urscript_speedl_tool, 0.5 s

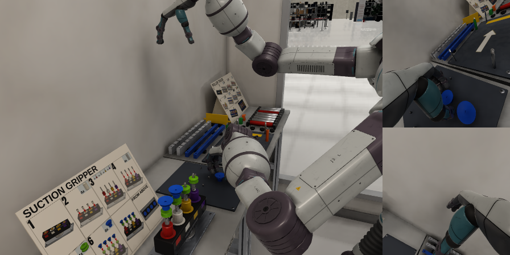R -70 88 1226, 0 100 0, -91 0 42, 119, tips 21 -14 152, 30 130 154, 6 130 155. L 100 634 1083, -2 100 3, 58 3 -81, 53, tips 21 -21 153, 34 -95 154, 9 -95 154. Base. Camera 670, -1 36 93, 100 4 0

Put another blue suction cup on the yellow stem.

speedl(in_tool([0.000, 0.000, 0.000, 0.00, 0.00, 0.00]), a=5) # right
rq_move(0) # right
set_thumb([0.000, 0.000, 0.000]) # right
set_index([0.000, 0.000, 0.000]) # right
set_middle([0.000, 0.000, 0.000]) # right
speedl(in_tool([0.000, 0.000, 0.003, 0.00, 0.00, 0.00]), a=5) # left
rq_move(172) # left
set_thumb([0.000, -0.010, 0.000]) # left
set_index([0.000, 0.013, 0.000]) # left
set_middle([0.000, 0.013, 0.000]) # left
set_base([0.000, 0.000, 0.000])
